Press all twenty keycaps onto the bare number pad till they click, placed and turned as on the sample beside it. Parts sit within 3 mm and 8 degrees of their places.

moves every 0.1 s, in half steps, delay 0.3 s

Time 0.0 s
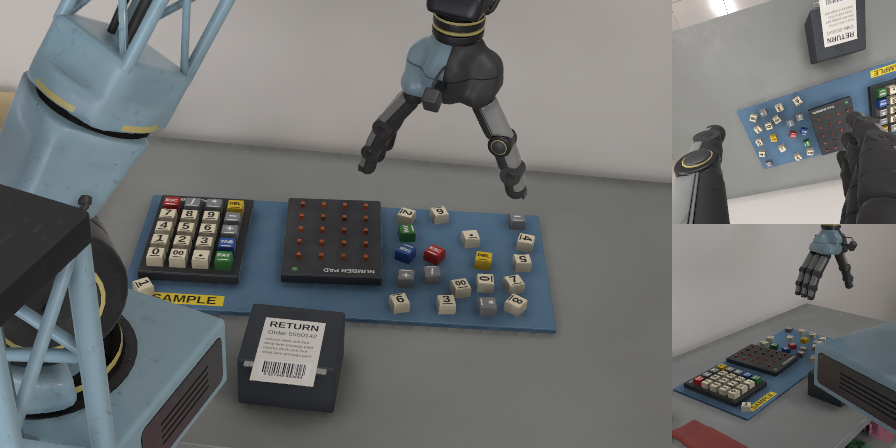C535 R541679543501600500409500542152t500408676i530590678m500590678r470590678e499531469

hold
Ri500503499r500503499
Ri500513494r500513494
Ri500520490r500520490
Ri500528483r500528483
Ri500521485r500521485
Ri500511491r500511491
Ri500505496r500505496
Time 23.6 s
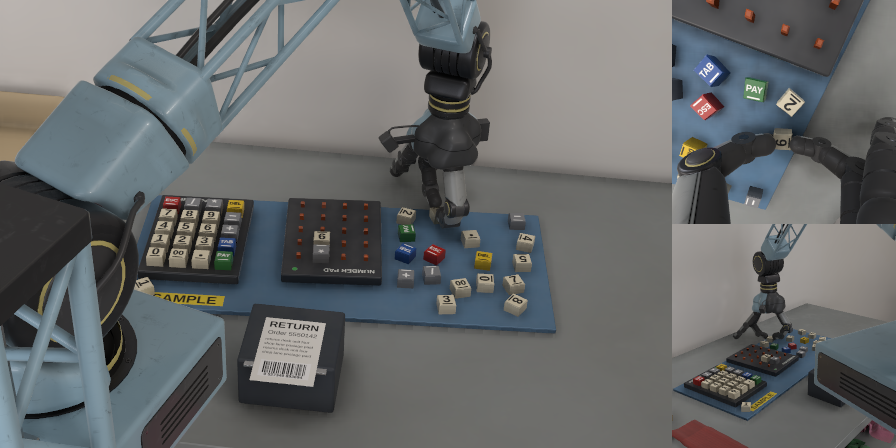C535 R549737600500600498476502597016t500478658i530621660m500517659r470620661e512587527

R435440479500512500500t500505498i500494505m500493497r500501499
R404442466500516500500t500506498i500492506r500502499
R385462461498520499500t500506497i500495504m500492496r500502498
R377484458497522500500t500507497i500497502m500491496r500501499
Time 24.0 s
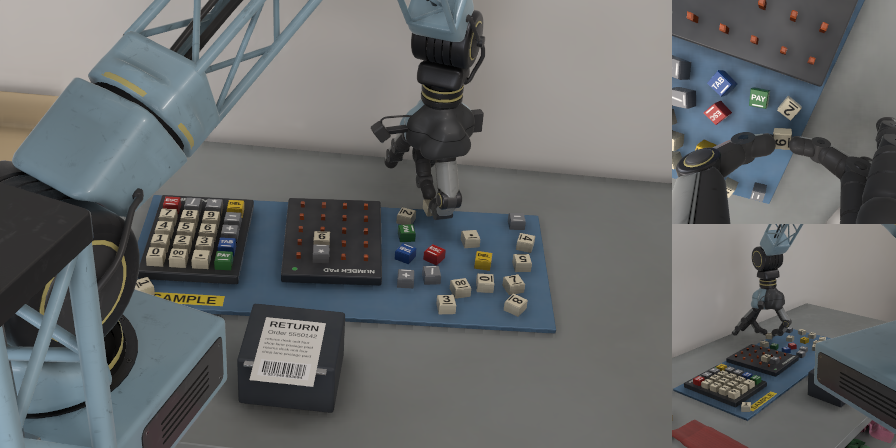C535 R545731599500600499479501598015t500478658i530619662m500516660r470613667e510582526

R379504459499522502500i500497502m500490495r500498501
R389512462499520502500m500489495r500494504
R416514471499514502500t500508496i500496503m500488494r500493505
R444512483499510502500t500509496i500495503m500487494r500493505
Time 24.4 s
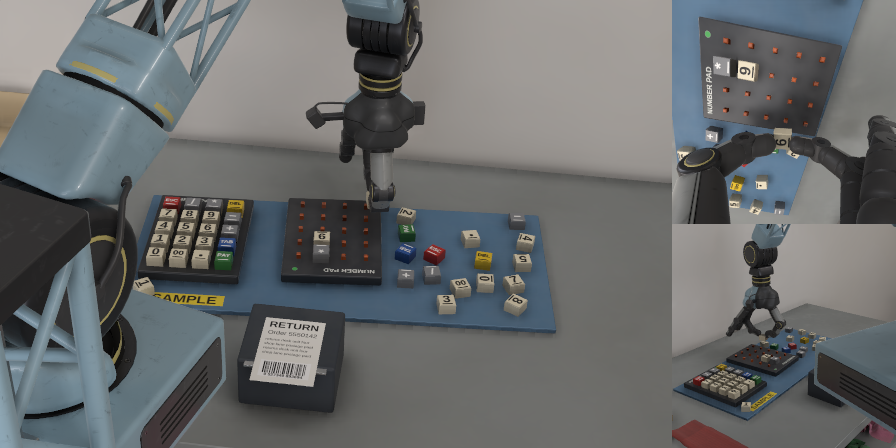C535 R517725590500600499495501600015t500478658i530612668m500517660r470614666e492564525

R475508490
R493504497t500510495m500486492
R498502499i500496502
Rt500509495i500495503m500485492
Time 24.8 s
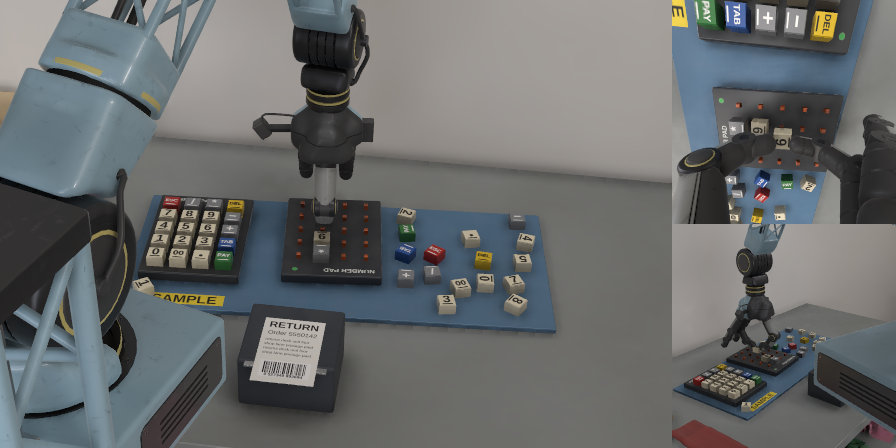C535 R504727585500600499503501600015t500478659i530606671m500517660r470606671e485561526

hold
Ri500496502
hold
hold
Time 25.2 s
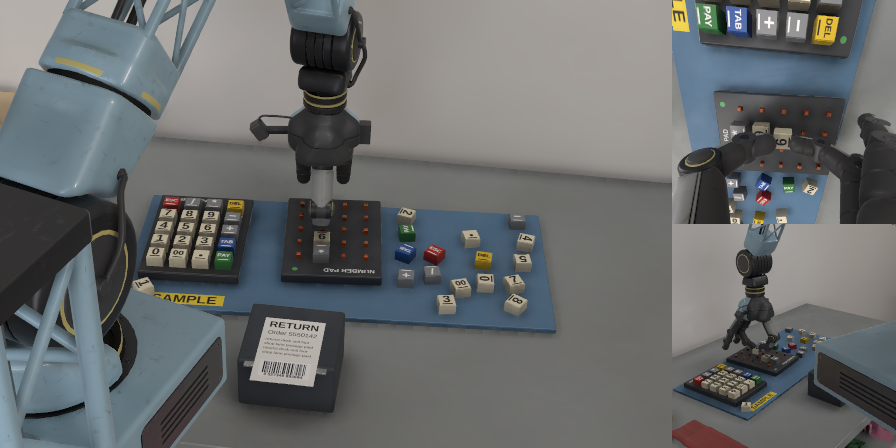C535 R504727585500600499503501600015t500478659i530602673m500517660r470605672e485561526

R503508500i500498501
R504516498
R503520500
R500516500
hold
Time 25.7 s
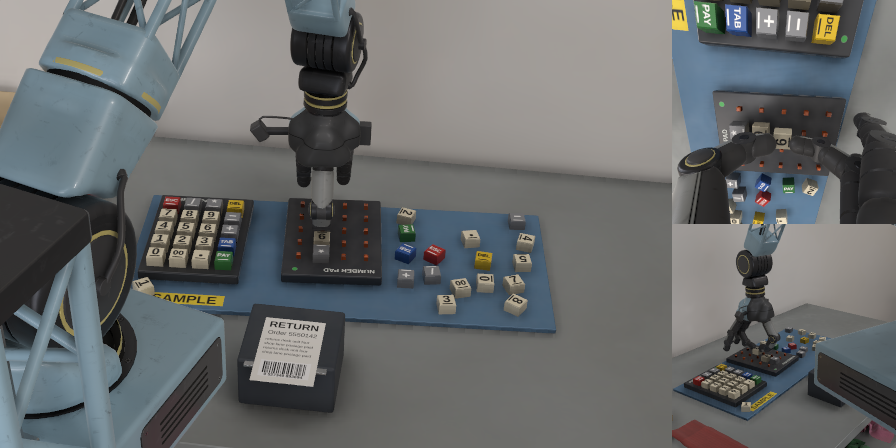C535 R504729585500600499503502600015t500478659i530598675m500517660r470605672e485562527

hold
hold
R500502500t500507496i500499500m500489494
Rt500502499m500496498
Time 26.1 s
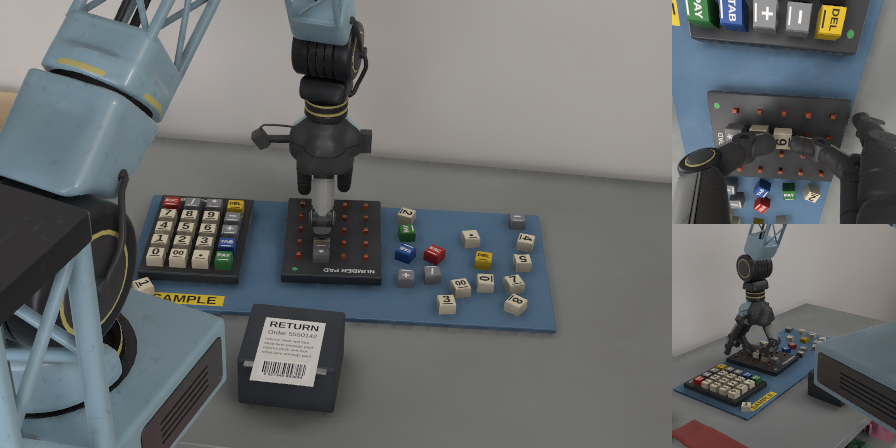C535 R505731585500600498503502600015t500478659i530598676m500517660r470605672e486564528

Rt500499500i500501500m500501500
Ri500501500
Rt500498500m500501500
R500500500m500502500
R500490500t500495501m500504500
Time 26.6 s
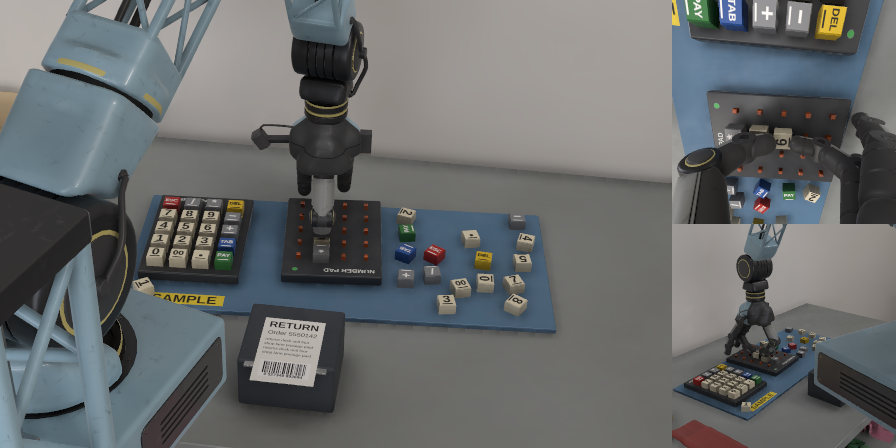C535 R505731585500600498503502600016t500478658i530598675m500517660r470605672e486564528

R502482501501500498500t500494501
R501484511508502499500t500497500i500510494m500504500r500507495
R501492521514500498500t500500499i500515491m500502500r500511492
R501500527516500500500t500502500i500516490r500515489
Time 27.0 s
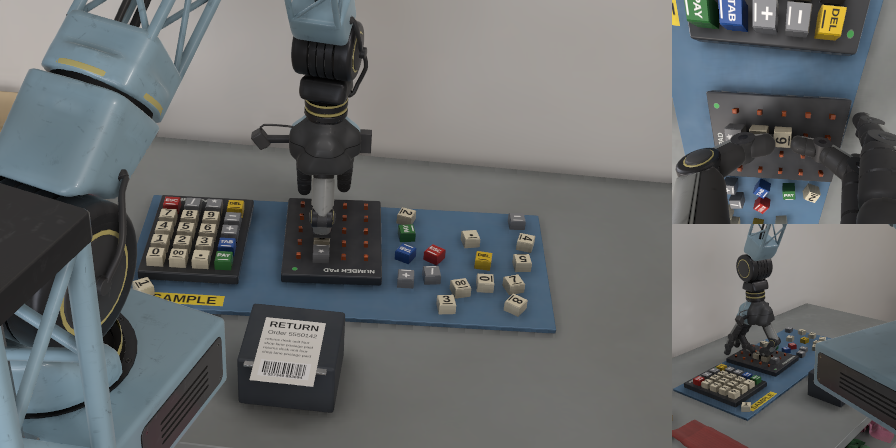C535 R505730585500600499503501600021t500476658i530598676m500520660r470605672e486563527

R501504524516500500500t500502500i500515489r500512490
R500518513i500512490r500509493
R500528500i500509492
R501528496r500503497
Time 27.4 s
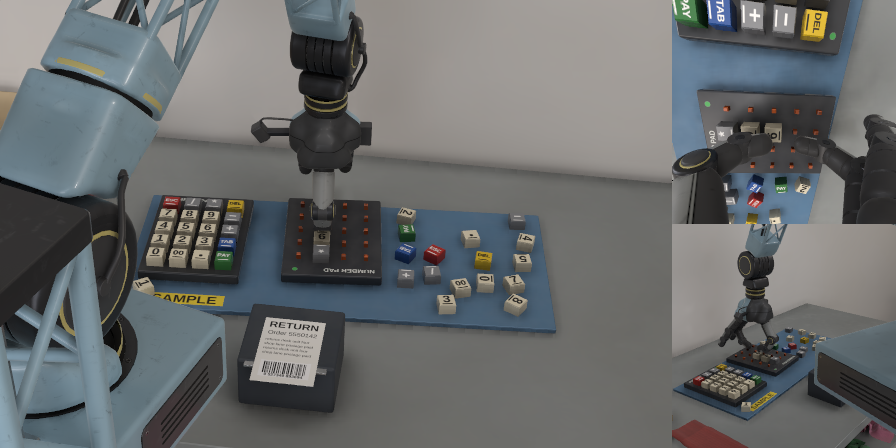C535 R505729589500600506503494600025t500474658i530611668m500522661r470615665e486562526

R500528497i500503498
R500526500
Rt500497505
Rt500496507
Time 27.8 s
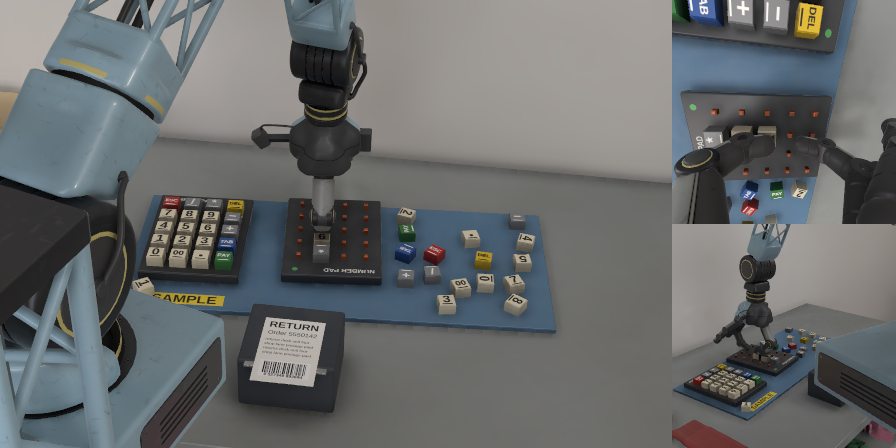C535 R505732590501600510504490599021t500478654i530623658m500522661r470623658e488564527

Rt500495507
R500518503t500492508m500502499
R500498500t500489509m500503500
R503478497t500488509m500503500
